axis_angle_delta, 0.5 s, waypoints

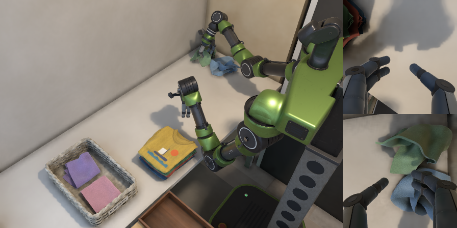R 719 -412 914, 12 -14 -98, -16 -98 12, 43, tips 0 -31 146, 12 30 147, -12 30 147. L 519 52 908, 0 0 -100, 66 -75 0, 37, tips 0 27 146, 12 -27 147, -12 -27 147. Base. Camera -140 978 2050, 44 -54 -72, -77 -64 1

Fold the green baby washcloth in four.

right position: 0.5 -1.2 -6.6; rotation: 0.38 0.46 0.80 15.9; gripper: 4.3; thumb: 0.0 0.0 0.0; index: 0.0 0.0 0.0; middle: 0.0 0.0 0.0
left position: 0.0 0.0 0.0; gripper: 3.6; thumb: 0.0 0.0 0.0; index: 0.0 0.0 0.0; middle: 0.0 0.0 0.0
base: 0.0 0.0 0.0
